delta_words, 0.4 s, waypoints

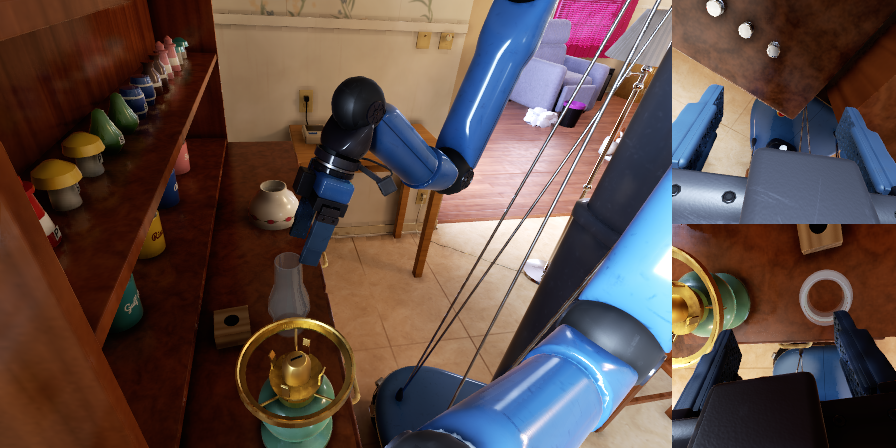R -30 359 465, -31 92 -23, -26 15 95, 78. L 74 483 88, 0 100 0, -58 0 81, 94. Base. Camera 586, 3 57 82, 100 -6 0

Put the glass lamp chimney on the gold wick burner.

R left 11 down 24 away 37 tipaway 4 ccw 19 tipleft 10 L right 0 tipaway 0 B500500500
